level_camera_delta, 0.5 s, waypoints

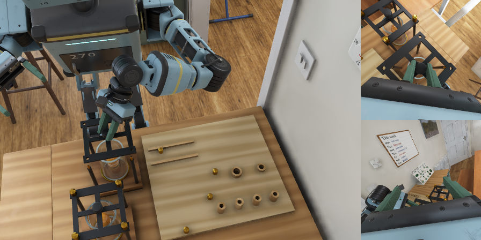R -396 685 588, 77 7 -63, -63 20 -75, 110. L -228 886 606, -37 83 -41, -74 0 68, 27. Base. Camera 1134, -1 81 59, 100 1 0

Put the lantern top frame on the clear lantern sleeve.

R499500500500500500500 L494512498500500500473 B500499500
